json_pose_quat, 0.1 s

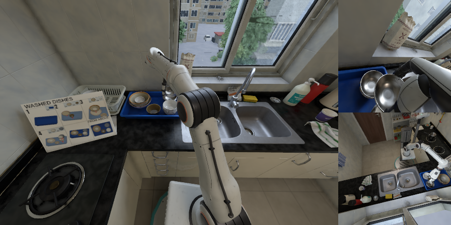R 737 247 1001, -2 -1 -100, 75 -66 -1, 116, tips 21 -4 177, 33 137 180, 9 130 178, -14 61 79, -31 59 72. Base. Camera 23 168 1480, 70 9 -71, 13 -99 0
{"arm": {"position": [0.737, 0.247, 1.001], "rotation": [0.000, 0.912, 0.410, -0.012], "gripper": 0.116, "thumb": [0.021, -0.004, 0.177], "index": [0.033, 0.137, 0.180], "middle": [0.009, 0.130, 0.178], "ring": [-0.014, 0.061, 0.079], "little": [-0.031, 0.059, 0.072]}, "base": [0.000, 0.000, 0.000]}

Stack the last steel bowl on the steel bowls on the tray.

{"arm": {"position": [0.776, 0.257, 0.991], "rotation": [0.002, 0.913, 0.408, -0.005], "gripper": 0.101, "thumb": [0.021, 0.010, 0.179], "index": [0.033, 0.138, 0.180], "middle": [0.009, 0.123, 0.178], "little": [-0.030, 0.059, 0.073]}}
